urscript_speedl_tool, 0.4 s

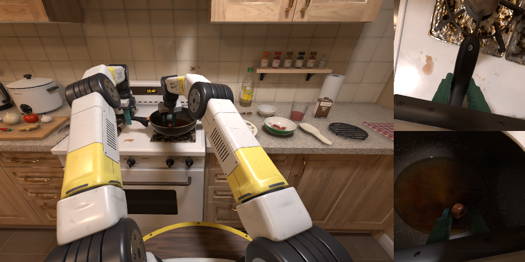R -153 463 864, -14 94 32, -92 0 -39, 33. L -360 432 847, -5 99 16, -4 -16 99, 29. Camera 516, 0 51 86, 100 0 0

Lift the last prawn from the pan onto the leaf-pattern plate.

speedl(in_tool([-0.001, 0.000, 0.000, 0.00, 0.01, 0.00]), a=5) # right
rq_move(194) # right
speedl(in_tool([0.000, 0.000, 0.000, 0.00, 0.00, 0.00]), a=5) # left
rq_move(197) # left
